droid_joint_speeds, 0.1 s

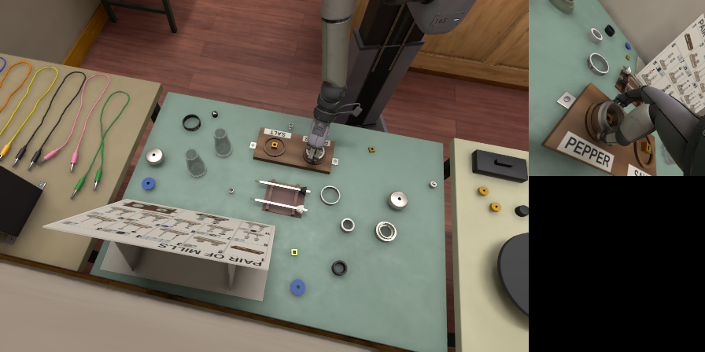R joints 147 47 -27 121 4 29 -30, 382 -401 46, 0 0 -100, 87 -50 0, 49, tips 13 8 104, 20 69 105, 5 70 105, -8 30 51. Torso joints 807. Base. Camera 821 -635 897, -40 7 -91, 13 99 2

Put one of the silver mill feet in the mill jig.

[-0.02, 0.00, 0.02, -0.01, 0.00, 0.01, 0.00, 0.58, 0.000, 0.000, 0.000, 0.000, 0.000, 0.000, 0.000, 0.000, 0.000, 0.000, 0.000, 0.000, 0.000, 0.000, 0.000, 0.00]
